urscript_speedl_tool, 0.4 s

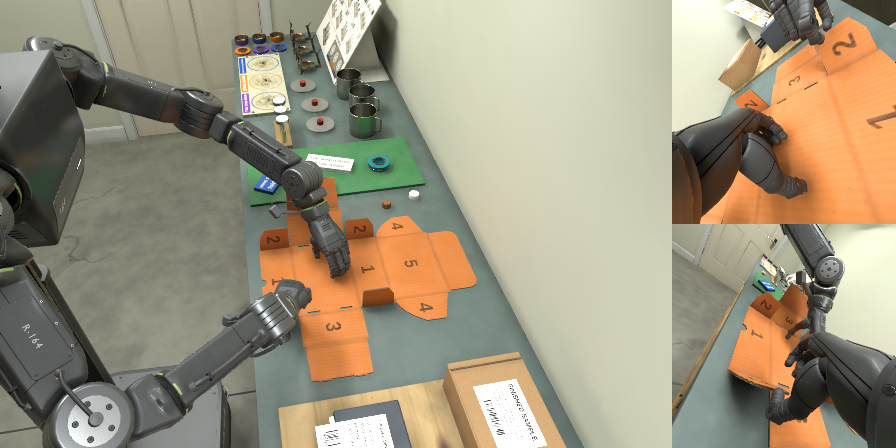R -105 840 634, 5 98 22, 20 -22 95, 20, tips 13 16 89, 14 60 92, 5 36 63, -8 34 56, -18 33 50. L -36 875 784, 1 100 -1, -57 1 82, 56, tips 11 -2 104, 16 -71 105, 3 -70 105, -10 -74 102, -23 -74 92. Base. Camera 889, -1 69 72, 100 2 0

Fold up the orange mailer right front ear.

speedl(in_tool([0.044, 0.104, 0.070, 0.00, 0.00, 0.00]), a=5) # right
rq_move(210) # right
set_thumb([0.003, 0.003, 0.001]) # right
set_index([0.000, 0.000, 0.000]) # right
set_middle([0.000, 0.000, 0.000]) # right
set_ring([0.000, 0.000, 0.000]) # right
set_little([0.000, 0.000, 0.000]) # right
speedl(in_tool([-0.003, 0.002, 0.001, 0.00, 0.00, 0.00]), a=5) # left
rq_move(83) # left
set_thumb([0.000, 0.000, 0.000]) # left
set_index([0.000, 0.000, 0.000]) # left
set_middle([0.000, 0.000, 0.000]) # left
set_ring([0.000, 0.000, 0.000]) # left
set_little([0.000, 0.000, 0.000]) # left
set_base([0.000, 0.000, 0.000])
